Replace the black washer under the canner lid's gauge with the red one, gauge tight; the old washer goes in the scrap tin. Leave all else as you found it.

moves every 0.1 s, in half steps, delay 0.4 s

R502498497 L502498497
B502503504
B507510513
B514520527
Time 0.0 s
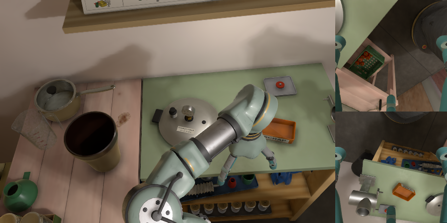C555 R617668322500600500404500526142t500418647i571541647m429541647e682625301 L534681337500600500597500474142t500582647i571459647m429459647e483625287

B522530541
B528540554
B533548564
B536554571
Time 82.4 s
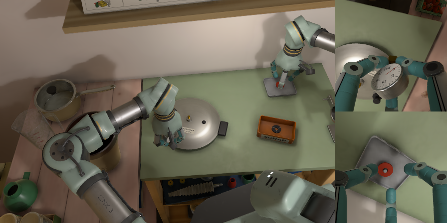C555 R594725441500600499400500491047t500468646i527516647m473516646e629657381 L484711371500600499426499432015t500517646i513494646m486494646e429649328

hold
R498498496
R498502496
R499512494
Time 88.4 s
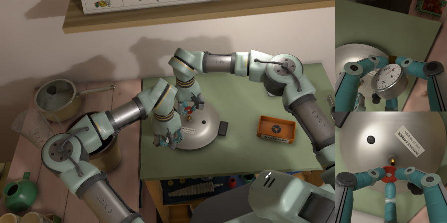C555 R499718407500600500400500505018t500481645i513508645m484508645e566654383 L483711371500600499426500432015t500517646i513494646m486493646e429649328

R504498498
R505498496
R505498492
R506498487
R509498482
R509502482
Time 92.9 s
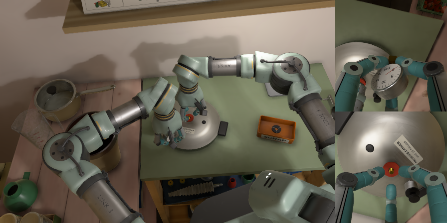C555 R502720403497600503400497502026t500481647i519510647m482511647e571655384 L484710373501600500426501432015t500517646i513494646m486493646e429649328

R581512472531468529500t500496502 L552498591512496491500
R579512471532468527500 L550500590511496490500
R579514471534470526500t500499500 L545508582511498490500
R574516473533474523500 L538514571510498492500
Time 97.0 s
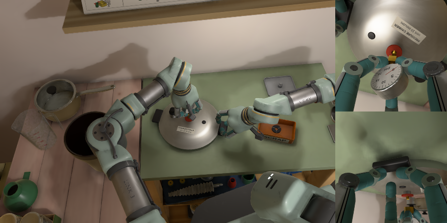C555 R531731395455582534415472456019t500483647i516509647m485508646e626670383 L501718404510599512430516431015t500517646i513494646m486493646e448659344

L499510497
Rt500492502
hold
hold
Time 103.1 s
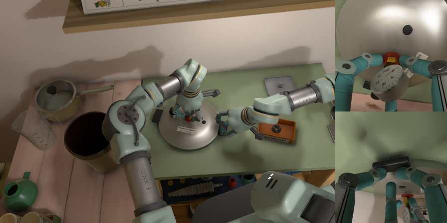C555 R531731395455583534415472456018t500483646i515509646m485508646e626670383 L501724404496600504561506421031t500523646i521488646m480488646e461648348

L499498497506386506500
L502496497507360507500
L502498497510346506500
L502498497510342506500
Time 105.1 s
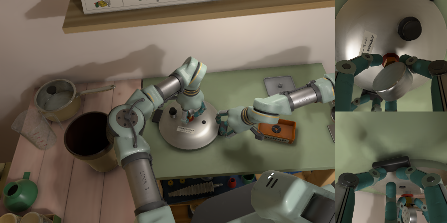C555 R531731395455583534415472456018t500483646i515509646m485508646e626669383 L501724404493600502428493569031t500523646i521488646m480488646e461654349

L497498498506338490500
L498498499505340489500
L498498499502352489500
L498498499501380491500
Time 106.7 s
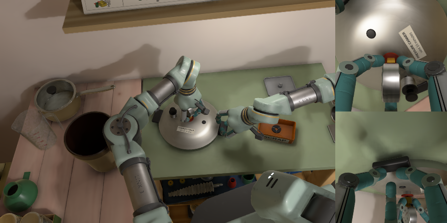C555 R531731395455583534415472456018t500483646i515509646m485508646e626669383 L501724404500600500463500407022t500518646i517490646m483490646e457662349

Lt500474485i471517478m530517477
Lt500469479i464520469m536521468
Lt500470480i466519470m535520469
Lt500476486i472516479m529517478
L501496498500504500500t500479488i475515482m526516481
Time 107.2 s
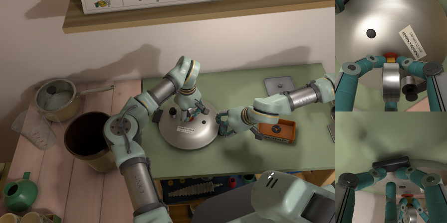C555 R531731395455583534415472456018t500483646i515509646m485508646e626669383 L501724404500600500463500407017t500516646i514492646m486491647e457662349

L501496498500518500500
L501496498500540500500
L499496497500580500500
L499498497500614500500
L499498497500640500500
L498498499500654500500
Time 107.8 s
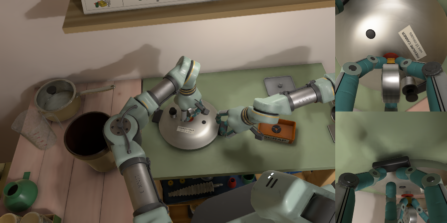C555 R531731395455583534415472456018t500483646i515509646m485508646e626669383 L501724404500600500461500408015t500515646i513492645m486492646e457662349

L501498498498660499500
L501498498498662499500
L501498498500662500500
L501498498500662500500t500476486i473517479m530516478
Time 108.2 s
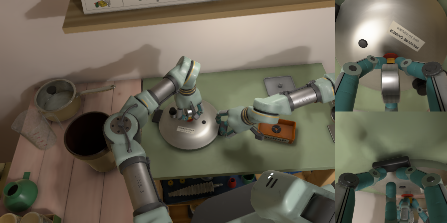C555 R531731395455583534415472456018t500483646i515509646m485508646e626669383 L501724404499600500423500436015t500515646i513492645m486493646e458660348

L501498498500662500500t500473483i470519475m533517473
L501498498500662500500t500471480i467521471m536519469
L501498498500662500500t500470480i467521470
L502496497500662500500
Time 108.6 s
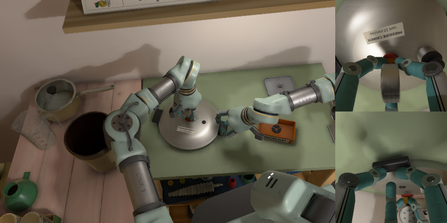C555 R531731395455583534415472456018t500483646i515509646m485508646e626669383 L500724404500600500401500513015t500515646i513492645m486493646e458657348

L502496497500662500500
L500496496498662499500
L500496496498662499500
Rt500493503 L500496496500664500500
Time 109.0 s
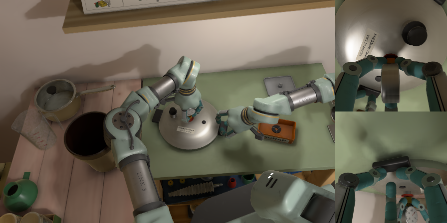C555 R531731395455583534415472456018t500483646i515509646m485508646e626669383 L500724404500600500443500582014t500515646i513492645m486492646e459655348

L500498496500664500500
Rt500493503 L500498496500664500500
L500498496500662500500
L499496497500662500500
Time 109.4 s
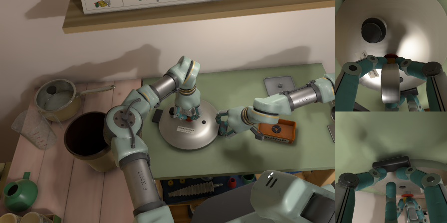C555 R531731395455583534415472456018t500483646i515509646m485508646e626669383 L500724404500600500522500598014t500515646i513492645m487492646e459653348

L499496497500662500500
L499496497500662500500
L499498497500660500500t500474484i470519475m532518474
L499498497500650500500t500479488i476516482m527515481
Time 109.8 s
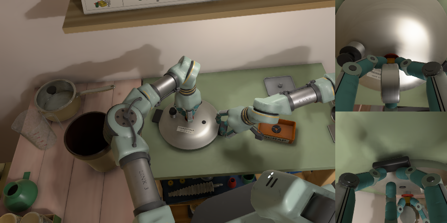C555 R531731395455583534415472456018t500483646i515509646m485508646e626669383 L501724404500600500592500539014t500514645i513492645m487492646e460651348

L499498497500622500500
L499498497500588500500
hold
L499498497500524500500
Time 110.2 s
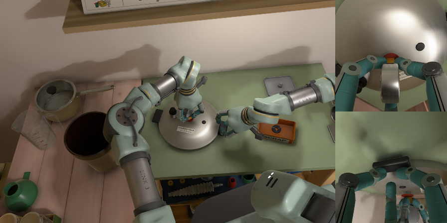C555 R531731395455583534415472456018t500483646i515509646m485508646e626669383 L501724404500600500595500468014t500514645i513492645m486492646e461650348

hold
Li475517481m528516480
Lt500475485i472519477m531518475
Lt500473482i469521473m534519471
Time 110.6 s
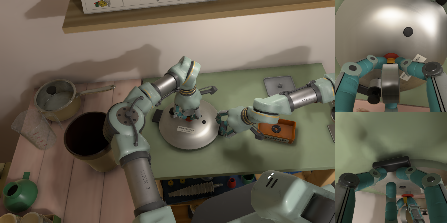C555 R531731395455583534415472456018t500483646i515509646m485508646e626669383 L501724404500600500563500422014t500515646i513492645m486492646e461649348

Lt500481489i477515484m525514483
Lt500495498i494504497m506504497
Lt500501500i501499500m499500500
Lt500502500i502499500m498499500
Lt500503500i503499500m498499500
L498498499t500505500i504498500m496498500
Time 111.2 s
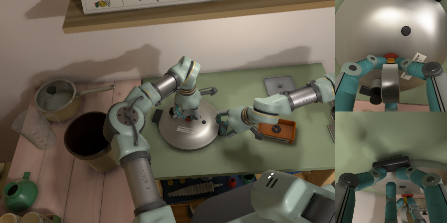C555 R531731395455583534415472456018t500483646i515509646m485508646e626669383 L501724404500600500561500421016t500515646i514492646m485492646e461649348

Lt500505500i505498500m496498500
Lt500504500i503498500
Rt500493502
hold
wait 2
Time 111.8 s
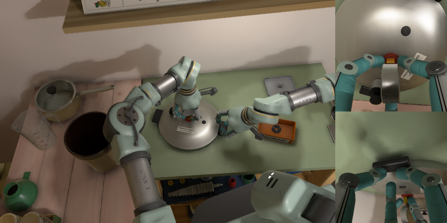C555 R531731395455583534415472456018t500483646i515509646m485508646e626669383 L501724404500600500561500421027t500521646i519489646m481489646e461649348

Rt500493503 L499498497500498500500
L499498497502490501500
L499498497501472503500
L499498497503438507500
L499498497505402508500
L500498496509372508500e508508505
L500498496512354507500
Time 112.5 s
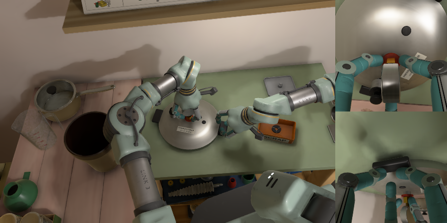C555 R531731395455583534415472456018t500483646i515509646m485508646e626669383 L501724404500600500563500422030t500523646i520488646m480488646e461649348

L502498497513344506500
L501498498512340503500
L501498498512340500500
L499498497513338498500
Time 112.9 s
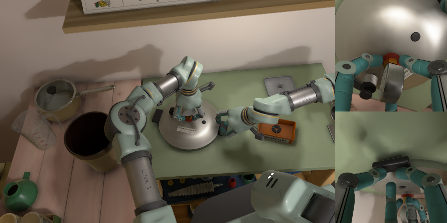C555 R531731395455583534415472456018t500483646i515509646m485508646e626669383 L501724404496600501588504452030t500523646i520488646m480488646e462649348

L499498497514340497500
L499498497514338497500
L498498499515338495500
Rt500493503 L498498499515338495500
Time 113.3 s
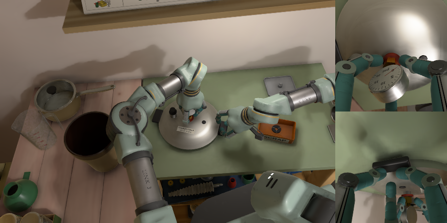C555 R531731395455583534415472456018t500483646i515509646m485508646e626670383 L501724404492600502595507530030t500523646i520488646m480489646e463650349

L498498499515338495500
Rt500493504 L499498497512340496500
L499498497513340494500
L498498496511338493500e493528503
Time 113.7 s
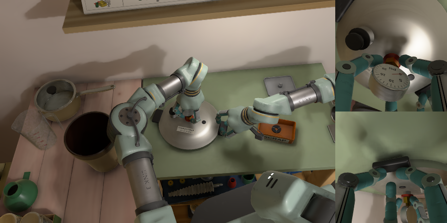C555 R531731395455583534415472456018t500483646i515509646m485508646e626670383 L501724404492600503532500595030t500523646i520488646m480489646e462652349

Rt500493503 L497498498508338491500
L497498498506340487500
L496498500503346488500
L498498499502362489500
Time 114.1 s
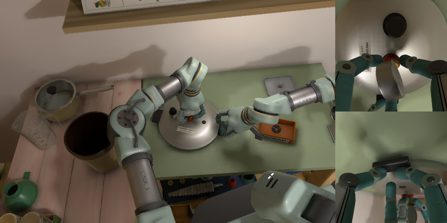C555 R532731395455583534415472456018t500483647i515509646m485508646e626669383 L501724404492600503452494587030t500523646i520488646m480489646e461655349

Rt500493502 L498498499501394491500
L498498499500430493500
L497498498500462496500
hold
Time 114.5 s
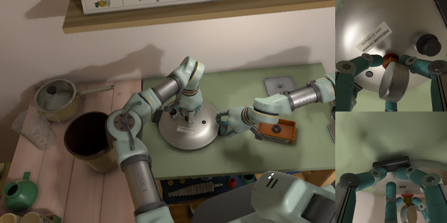C555 R532731395455583534415472456018t500483647i515509646m485508646e626669383 L501724404496600501406496534030t500523646i520488646m480489646e459658349

hold
Lt500496500i497502500m504502500
hold
Lm504502500
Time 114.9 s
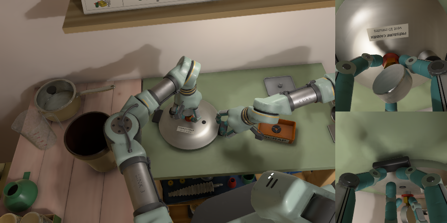C555 R531731395455583534415472456018t500483646i515509646m485508646e626669383 L501724404500600500401500487030t500523646i520488646m480489646e458661349

Lt500496501i497502501m504502500
Li497502501m504502500
Lt500496500i497502500m504502500
Lt500500499i495503500m500500499
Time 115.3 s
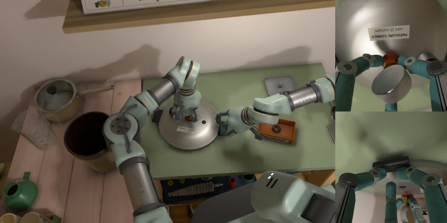C555 R531731395455583534415472456018t500483646i515509646m485508646e626669383 L500724404500600500401500484024t500519646i517490646m483490646e457661348

Lt500496498i496502498m504503498
Lt500484492i481511488m520512488
Lt500475486i472516478m530517478
Li473516480m529516480
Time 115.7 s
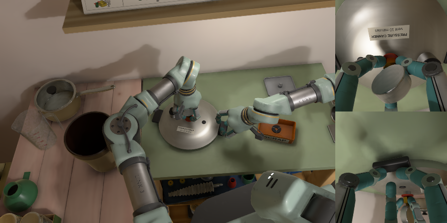C555 R531731395455583534415472456018t500483646i515509646m485508646e626669383 L500724404500600500401500484019t500517647i515491647m484491647e457661348

Rt500492502 Lt500478487m528516480
L501496498500502500500
L501496498500512500500
Rt500493503 L501496498500530500500t500478488
L501496498500564500500
L501496498500598500500t500477487i473516480m529517479
L501496498500628500500t500478488i474516481m528516480
L501496498500646500500t500476486i471517478m530517477
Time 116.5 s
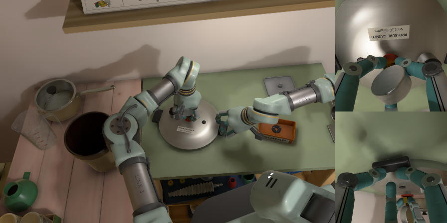C555 R531731395455583534415472456019t500482646i515509646m485508646e626670383 L500725404500600500401500487015t500515646i513492646m486492646e457661348

L501496498500656500500t500473483i468519474m533519473
Rt500494503 L501496498500660500500t500470480i466520469m536520468
L501496498500662500500i465521469
L502496497500662500500
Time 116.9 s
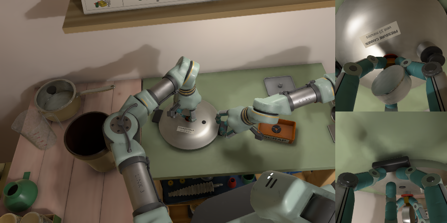C555 R531731395455583534415472456019t500483646i515509646m485508646e626669383 L500725404500600500403500525015t500515646i513492646m486492646e457659348

L500496496500662500500m536521468
L500496496500662500500
Rt500493503 L500496496500662500500
L500496496500662500500
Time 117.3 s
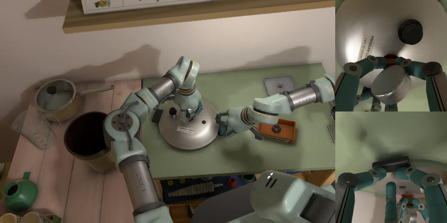C555 R531731395455583534415472456018t500483646i515509646m485508646e626669383 L500725404500600500461500592014t500515646i513492646m486492646e459656348

L500496496501662498500
L500496496501662498500
L500496496501662498500
L500496496500662500500
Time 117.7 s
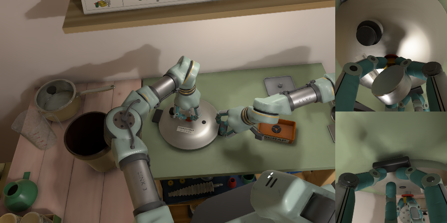C555 R531731395455583534415472456018t500483646i515509646m485508646e626669383 L500725404500600500532500595014t500515646i513492646m486492646e459654348

L500496496500664500500
L499496494500662500500
L498496496500654500500
L498496496500638500500
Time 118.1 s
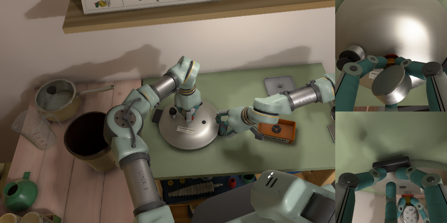C555 R531731395455583534415472456018t500483646i515509646m485508646e626669383 L501725404500600500591500540014t500515646i513492646m486492646e460652348

L498496496500606500500
L498496496501570498500t500471481i466521469m536520468
Rt500493504 L498496496501538498500t500476486i472518477m531517476
Lt500479488i475516481m528515480
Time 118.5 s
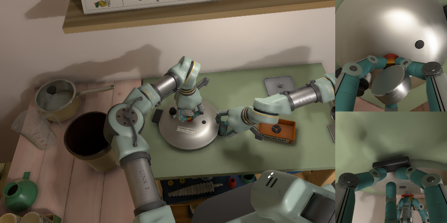C555 R531731395455583534415472456018t500483646i515509646m485508646e626669383 L501725404500600500587500451014t500515646i513492646m486492646e461651348

hold
Rt500492503 Lt500476486i471518477m530517477
Lt500474484i468520473m533519473
Lt499471481i465521469m536521468
